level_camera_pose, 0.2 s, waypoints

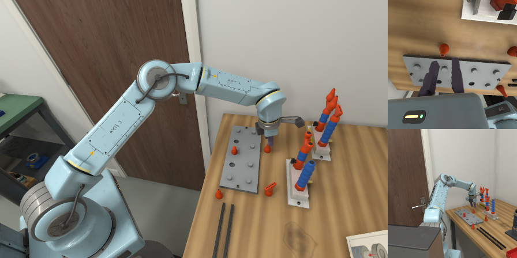R 211 555 483, 16 99 -3, 2 -3 -100, 27. Camera 633, -8 69 72, 99 12 0
R553639371516599497502497400027

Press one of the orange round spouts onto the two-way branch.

R553641372517599498502498400027
